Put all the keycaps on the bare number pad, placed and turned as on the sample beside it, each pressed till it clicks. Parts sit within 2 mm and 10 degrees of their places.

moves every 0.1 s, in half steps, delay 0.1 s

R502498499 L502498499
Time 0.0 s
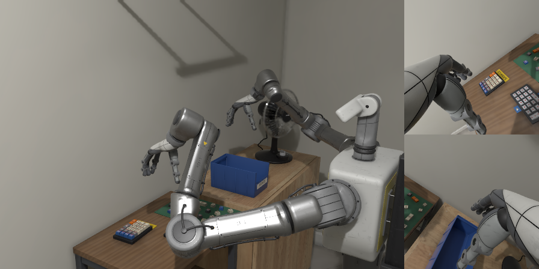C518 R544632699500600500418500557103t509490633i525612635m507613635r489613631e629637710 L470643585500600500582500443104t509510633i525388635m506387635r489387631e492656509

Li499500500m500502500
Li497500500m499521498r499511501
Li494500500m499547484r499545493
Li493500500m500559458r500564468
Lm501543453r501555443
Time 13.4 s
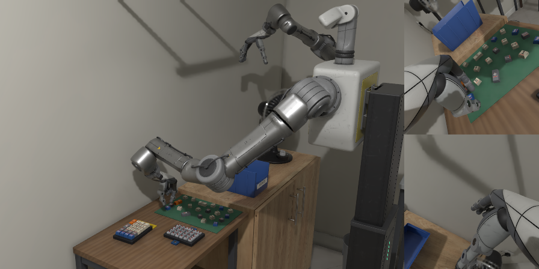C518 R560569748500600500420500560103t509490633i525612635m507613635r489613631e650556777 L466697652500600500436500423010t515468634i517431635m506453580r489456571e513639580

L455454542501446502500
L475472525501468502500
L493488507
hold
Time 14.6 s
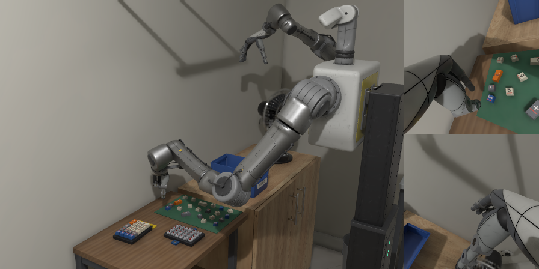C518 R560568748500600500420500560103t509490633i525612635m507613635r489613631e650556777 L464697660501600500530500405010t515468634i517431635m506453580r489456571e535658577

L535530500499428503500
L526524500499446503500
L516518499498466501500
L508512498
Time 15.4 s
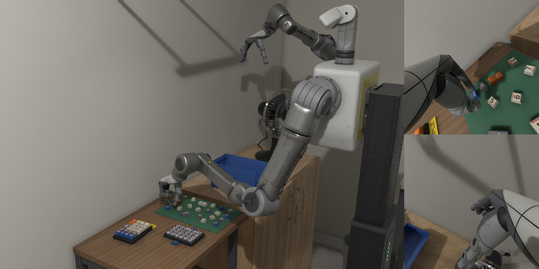C518 R560569748500600500420500560103t509490633i525612635m507613635r489613631e649556777 L471704660500600500572500431010t515468634i517431635m506453580r489456571e552666584

hold
L488510500
L476522503500498500500
L479524501
L490520499
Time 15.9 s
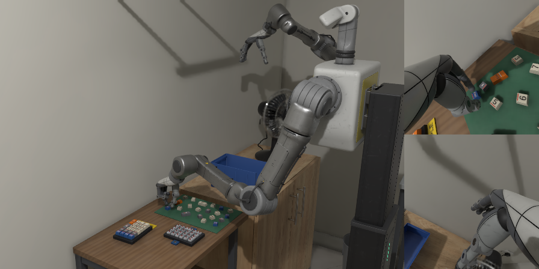C518 R560569748500600500420500560103t509490633i525612635m507613635r489613631e650556777 L468707660501600500573499432010t515468634i517431635m506453580r489456571e551666585

L497514499
L500508500
hold
hold
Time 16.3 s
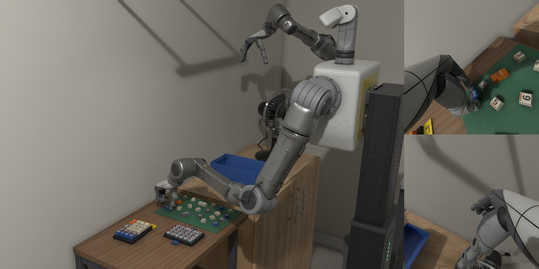C518 R561569748500600500420500560103t509490633i525612635m507613635r489613631e650556777 L467709661500600500573500432010t515468634i517431635m506453580r489456571e550665586

Lt500501500
hold
hold
L502500496i499498501
L502496496t500499501i499499501
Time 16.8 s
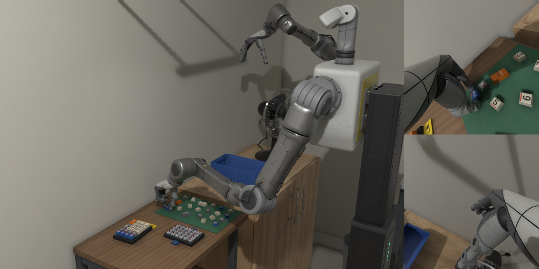C518 R560569749500600500420500560103t509490633i525612635m507613635r489613631e649556777 L467709661500600500573500432010t515469634i517431635m506453580r489456571e550665586

Lt501496500i500503500
Lt501495500i501506500
Lt501494500i501507500
Li501505500
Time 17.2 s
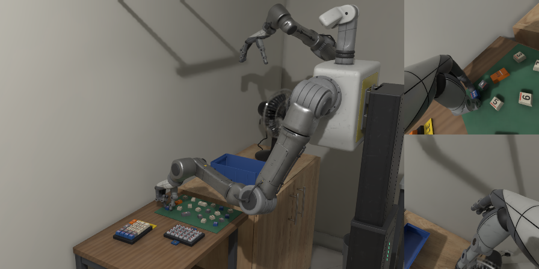C518 R560569749500600500420500560103t509490633i525612635m507613635r489613631e650556777 L467709660500600500573500432007t516466634i517433636m506453580r489456571e550665586

Lt500499499i500503499
Lt500496498i500506498m500500498r500500498
L500500500m500500496r500500497
Lt501493499i501506499r500500497
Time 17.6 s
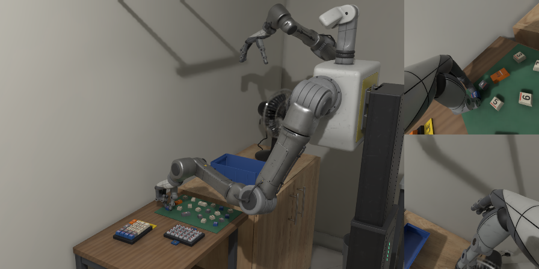C518 R560569748500600500420500560103t509490633i525612635m507613635r489613631e650556777 L467709660500600500573500432004t516465634i517436636m506453580r489456571e550665586

Lt501493499m500500497r500500497
Lm500500497r500500497
Lt501494498m500500497
Lm500500497r500499498
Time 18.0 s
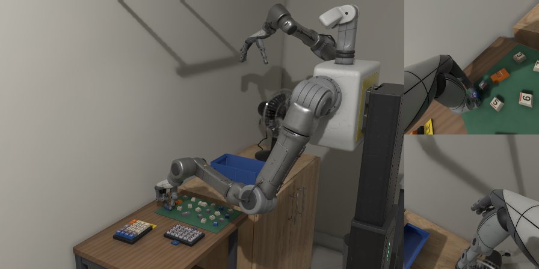C518 R560569748500600500420500560103t509490633i525612635m507613635r489613631e650556777 L467709661500600500573500432004t516465635i517437636m506452576r489456567e550665586

L501498497
L501484497
L501472494500498500500
L503472482500486500500
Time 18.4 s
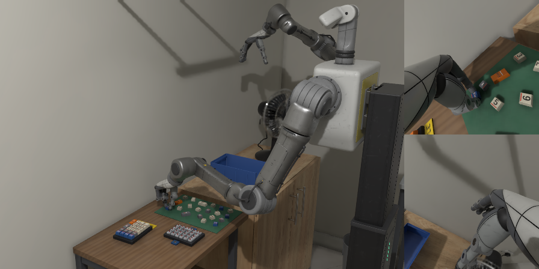C518 R560569749500600500420500560103t509490633i525612635m507613635r489613631e650556777 L467708660500600500573500432004t516465634i517437636m506452573r489455565e550665586

L505478466500468500500e516508492
L509484443500446500500e525510480
L510488421500428500500e531510474
L509488412500420500500e526508477
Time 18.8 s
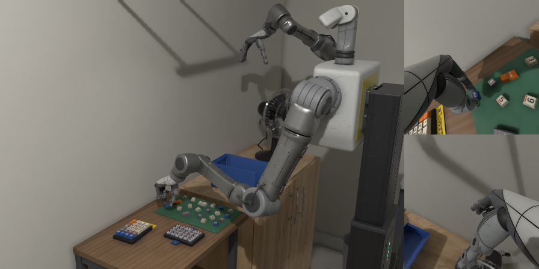C518 R560569749500600500420500560103t509490633i525612635m507613635r489613631e650556777 L467703653500600500587500451004t516465634i517437636m506452573r489455565e554667583

L508488410498418501500e517506485
L509488412497418499500e512504497
L509488412497416499500e502500499
L509492412497416499500e493498500
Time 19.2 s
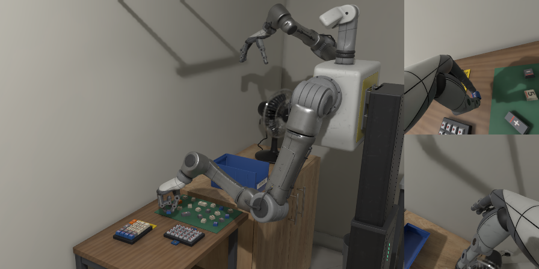C518 R560569748500600500420500560103t509490633i525612635m507613635r489613631e650556777 L469701635500600501600500509004t516465634i517437636m506452573r489455565e559669579

L509496412497418499500e488498503
L509502415497422499500e494498518
L508504422497428499500e497500530
L508508444497446499500e496500528
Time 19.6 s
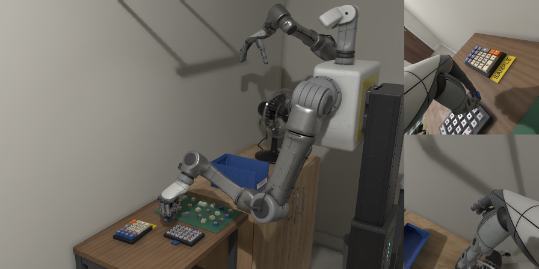C518 R560569748500600500420500560103t509490633i525612635m507613635r489613631e649556777 L471700616499600501576500565004t516465634i517437636m506452573r489455565e559669579

L505510466497466499500e495498519
L503506482
L502502492499496498500
L501500497
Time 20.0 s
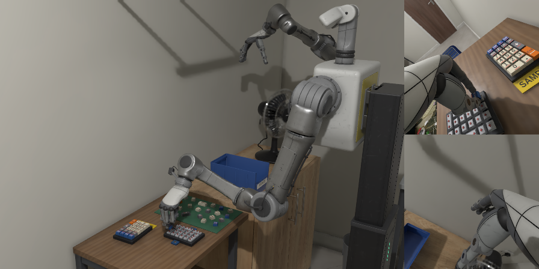C518 R560569749500600500420500560103t509490633i525612635m507613635r489613631e649556777 L472701608499600500555500583004t516465634i517437636m506452573r489455565e560669582

hold
hold
hold
L502504499500494500500
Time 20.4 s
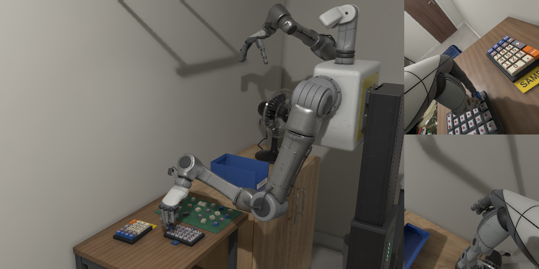C518 R560569748500600500420500560103t509490633i525612635m507613635r489613631e650556777 L472702608500600500555500583004t516465634i517437636m506452573r489455565e560669583

L501510497500490500500
L499512498
L500512500500498500500
L502508499
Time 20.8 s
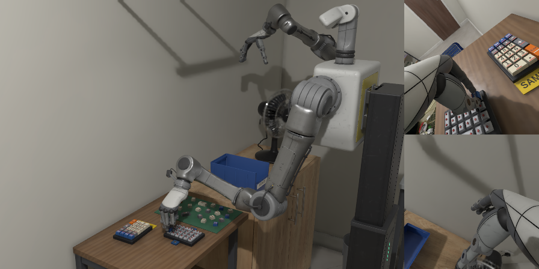C518 R560569749500600500420500560103t509490633i525612635m507613635r489613631e650556777 L472704607500600500551500586004t516465634i517437636m506452573r489455565e559669584

Lt501496499i501504498r500500499
Lt500499500i500501500r500500499
Lt500501500i500499500r500500501
Lr500500501
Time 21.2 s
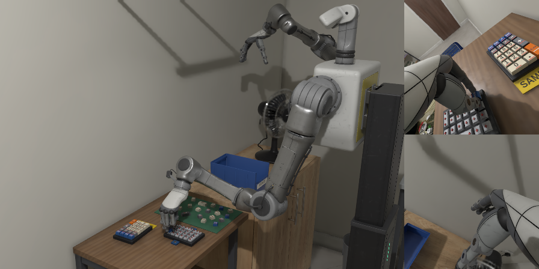C518 R560569748500600500420500560103t509490633i525612635m507613635r489613631e650556777 L472704608500600500551500586004t516464634i517435636m506452573r489455564e559669584

Lt500502500
Li500499500
Lt499505500i499497499
Lt499507500i499493499m500500502r500500502
L501498497t499508500i499494499m500501504r500501504
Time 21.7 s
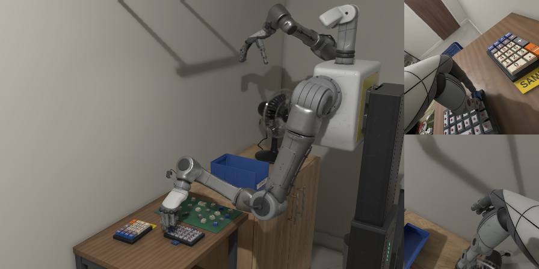C518 R560569748500600500420500560103t509490633i525612635m507613635r489613631e650556777 L472705608500600500551500586006t516465634i517434636m506452573r489455565e559669584

L501486497t499508501i500497500m500502504r500501504
L503474501502500499500t500502501m500501504r500501503
L511478510510500494500t501498500i500501500r500500502
L518490517519500488500t501495500m500499502
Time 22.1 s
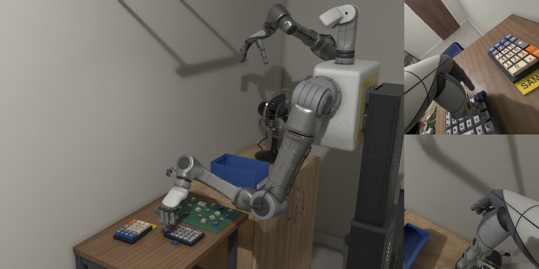C518 R560569748500600500420500560103t509490633i525612635m507613635r489613631e650556777 L472702608500600501551499586016t515474634i517429635m507454577r489456570e559668585

L516500514514500492500m500499502r500500501
L509506506
L503512501
L501514497
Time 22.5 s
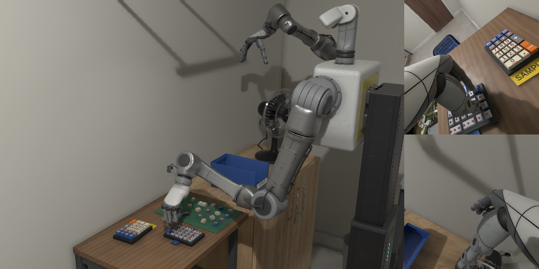C518 R560569749500600500420500560103t509490633i525612635m507613635r489613631e650556777 L475702611506599509551489585012t515469634i517429635m507453580r489457571e561669587

L501510497
hold
L502506499
L502506499502500499500i499500501
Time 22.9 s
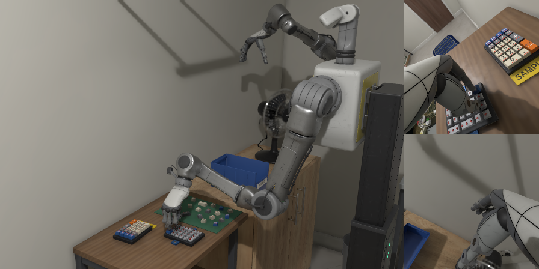C518 R561569748500600500420500560103t509490633i525612635m507613635r489613631e650556777 L475703611505599509551490586011t515469634i517430635m507453580r489457571e561669587

L502504499
L502494499
L503484498502502499500
L510478501500514500500
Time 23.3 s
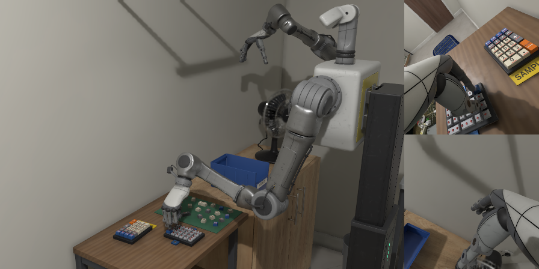C518 R560569749500600500420500560103t509490633i525612635m507613635r489613631e649556777 L475702611505599509551489586011t515469634i516430636m507453580r489457571e561669587

L518478503498532501500e508504464
L529486508498556501500i500500499e522506437
L540496511498576501500e533506416
L545500512499586503500e534500404
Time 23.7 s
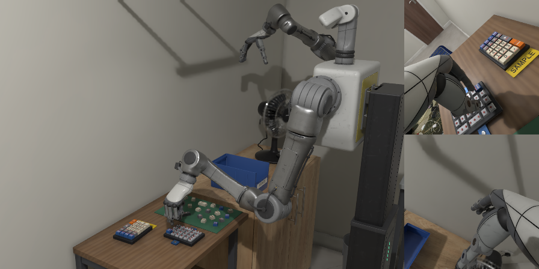C518 R560569749500600500420500560103t509490633i525612635m507613635r489613631e650556777 L479698612507600506570491571011t515469634i516430636m507453580r489457571e564670580

L546500514501588502500e529492398
L546498514501588502500e520484396
L546500514502588503500e509474393
L546500514504588502500
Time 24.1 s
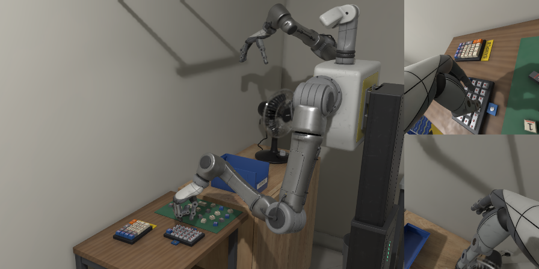C518 R560569748500600500420500560103t509490633i525612635m507613635r489613631e649556777 L488698615507600500599493515011t515469634i516430635m507453580r489457571e570668558

L546500514504588502500
L548498513506588501500
L548498513504588500500
L545500512504588500500
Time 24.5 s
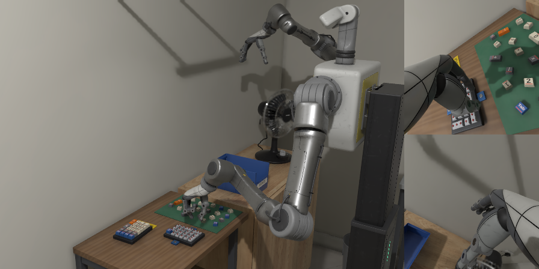C518 R560569748500600500420500560103t509490633i525612635m507613635r489613631e649556777 L498699619504600496587495451011t515469634i516430635m507453580r489457571e568660536

L545502512506588501500
L545508512506588499500
L547512511506586499500
L542516511506582499500
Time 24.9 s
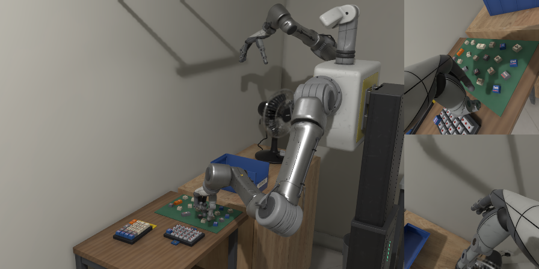C518 R560569748500600500420500560103t509490633i525612635m507613635r489613631e649556777 L508700622500600496538497408011t515469634i516430635m507453580r489457571e553643521

L539518509505576497500
L528520507502556496500
L517518504502534496500
L508510502503516498500
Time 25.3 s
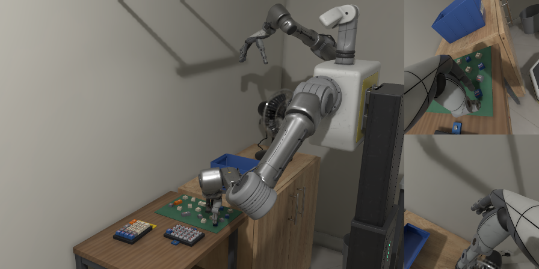C518 R560569748500600500420500560103t509490633i525612635m507613635r489613631e649556777 L516704624499600499486499401011t515469634i516430635m507453580r489457571e536629520

L503502498502506499500
L502498499
hold
hold
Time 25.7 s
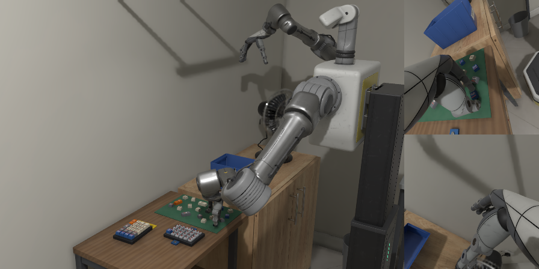C518 R560568748500600500420500560103t509490633i525612635m507613635r489613631e649556777 L517706624500600500478500402011t515469634i516430635m507453580r489457571e533628521

hold
hold
hold
L503498501
hold
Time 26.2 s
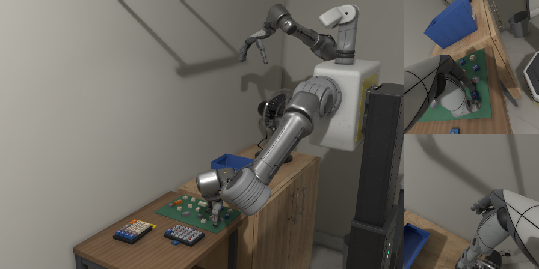C518 R560569748500600500420500560103t509490633i525612635m507613635r489613631e649556777 L517706625500600500478500402011t515469634i516430635m507453580r489457571e533628521

hold
L500500500
L499504503
L497510511
L497514514
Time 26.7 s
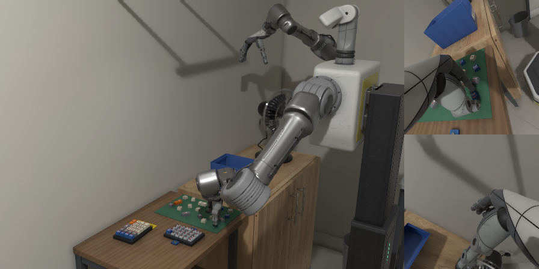C518 R560569748500600500420500560103t509490633i525612635m507613635r489613631e649556777 L517706625500600500478500402011t515469634i516430635m507453580r489457571e533628522

L497514511
L500508504t500497500i500502500
L500504500500498500500t501495500i501504500
hold
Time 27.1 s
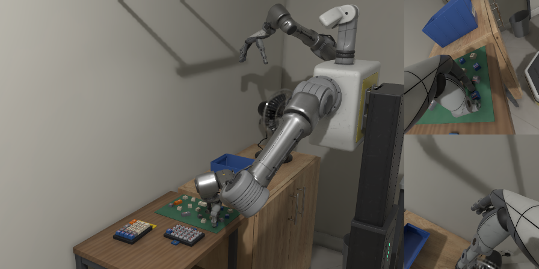C518 R560569748500600500420500560103t509490633i525612635m507613635r489613631e649556777 L516709627500600500478500402011t515469634i516431635m507453580r489457571e533631524

Lt501496500i500504500
Lt501496500i500503500
Lt500501500i499499500
Lt500496499i500503499m500500499r500500499
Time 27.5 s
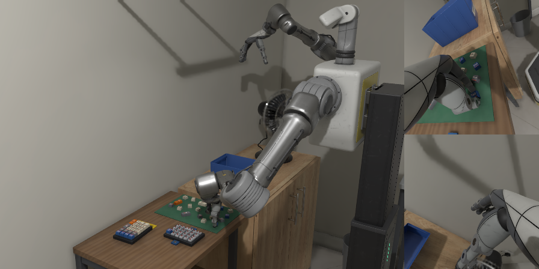C518 R560569748500600500420500560103t509490633i525612635m507613635r489613631e649556777 L516709627500600500479500402004t516464635i517434636m507453580r489457571e533631524

L502492499i500504498m500500497r500500497
L503478498t501495499i501505499
L492466495500492500500t500495499m500500497r500500497
L475464490500478500500t500495499m500500497r500500497
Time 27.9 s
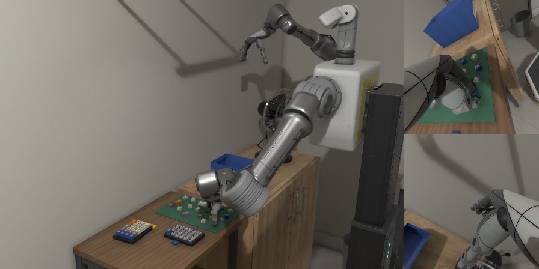C518 R560569748500600500420500560103t509490633i525612635m507613635r489613631e649556777 L516706627500600500480500402004t516464634i517435635m507453578r489457568e533630524

L449470478500456500500m500500497
L419476468500432500500m500500497r500499498
L401482462501416502500e569554493
L397492458499410503500e573574516
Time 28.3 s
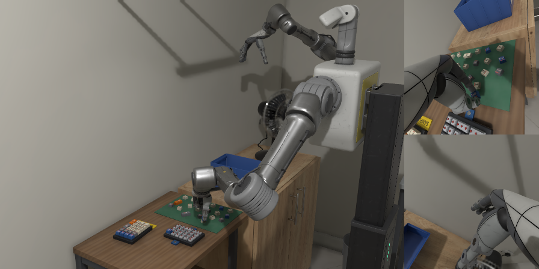C518 R560569748500600500420500560103t509490633i525612635m507613635r489613631e649556777 L502700622501600500519500402003t516463634i517435635m507452574r489456565e538631519

L399500459498412501500
L403504461499416503500
L422508468498432504500
L450510479498454504500
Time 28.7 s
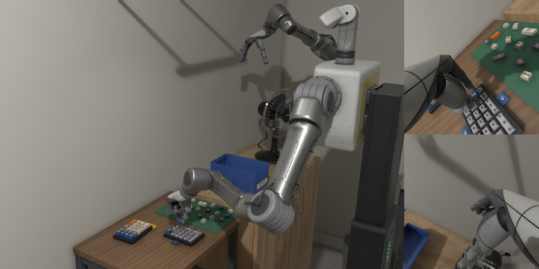C518 R560569748500600500420500560103t509490633i525612635m507613635r489613631e649556777 L480700614501600501573500432003t516463634i517435635m507452574r489456565e551645525

L472508489498474504500
hold
hold
hold
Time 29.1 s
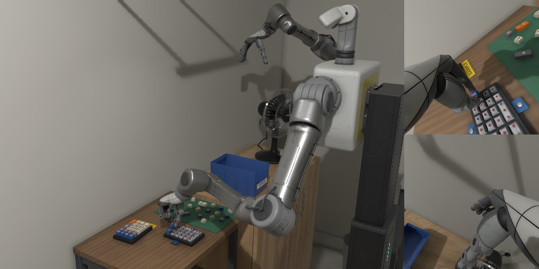C518 R560569748500600500420500560103t509490633i525612635m507613635r489613631e649556777 L475702612500600500583500445003t516463634i517435635m507452574r489456565e554651531

hold
L502504499500496500500
L500508500500494500500
L500512500
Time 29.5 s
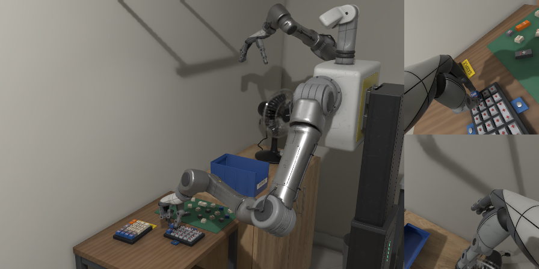C518 R560569748500600500420500560103t509490633i525612635m507613635r489613631e649556777 L475703612500600500584500446003t516463634i517435635m507452574r489456565e554652531

L502512499
L502508499
L502504499t500497499i500503499m500500499r500500499
Lt500499500i500501500r500500499
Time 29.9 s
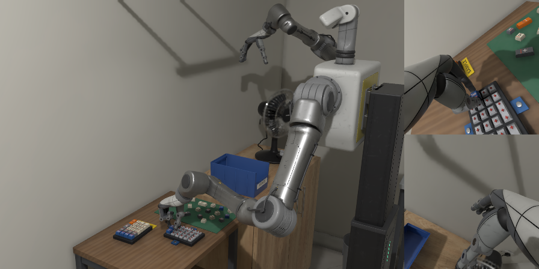C518 R560569748500600500420500560103t509490633i525612635m507613635r489613631e649556777 L475704612500600500585500447003t516463634i517435635m507452574r489456565e555653533

L502502499t500501500i500499500m500500501r500500501
Lm500500501r500500501
Lt500502500i500499500
Li500499500
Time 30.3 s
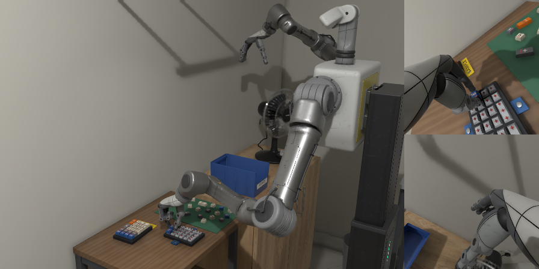C518 R560569748500600500420500560103t509490633i525612635m507613635r489613631e649556777 L474704612500600500585500447005t516464634i517433636m507452574r489456565e555653533

Lt499504500i499497500
Lt499505500
L503500498t499506501i500498500
L503488498t499506501
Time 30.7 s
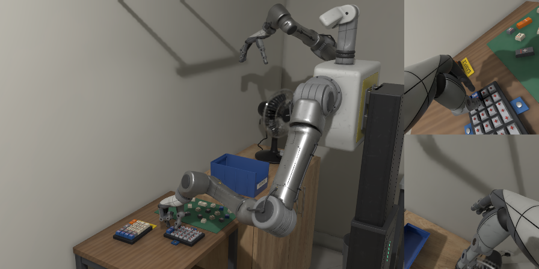C518 R560569748500600500420500560103t509490633i525612635m507613635r489613631e649556777 L474704612500600500585500447008t516466634i516431636m507452574r489456565e555653533

L502476496
L510478489495500491500t500501500m500500502r500500502
L522490482488500481500t500499500i499500500m500501503r500501504
L518498484491500485500m500501504r500501504
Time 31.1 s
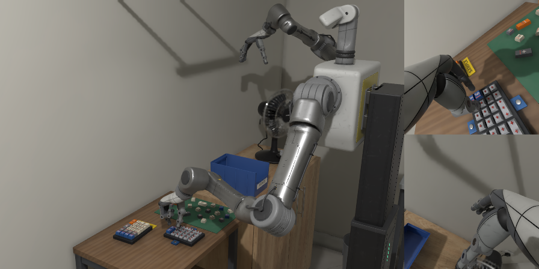C518 R560569748500600500420500560103t509490633i525612635m507613635r489613631e649556777 L476701610504600497585495447013t515470635i517430636m507452575r489456566e553651531

L509506492m500501504r500501503
L505512497r500500502
L503514498m500499502
Lr500500501
